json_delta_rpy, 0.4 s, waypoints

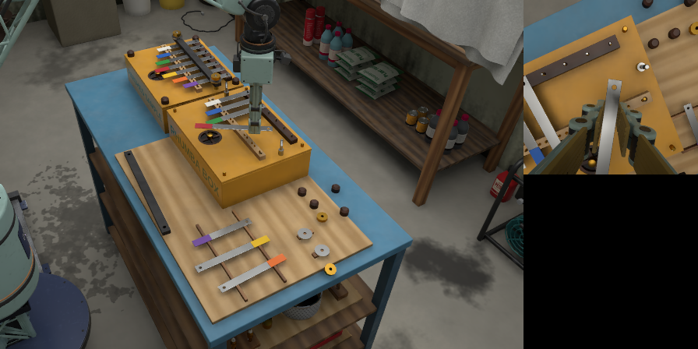R 808 -223 192, -1 -1 -100, -53 -85 2, 20. Base. Camera 206 -1215 1072, 39 62 -68, 86 -51 3

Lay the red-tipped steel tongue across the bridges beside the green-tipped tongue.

{"arm": {"position": {"x": 50.1, "y": 68.9, "z": -10.4}, "rotation": {"roll": 0.6, "pitch": -0.9, "yaw": 25.4}, "grip": 0.07}, "base": {"forward": 0.0, "left": 0.2, "turn_left": 0.0}}
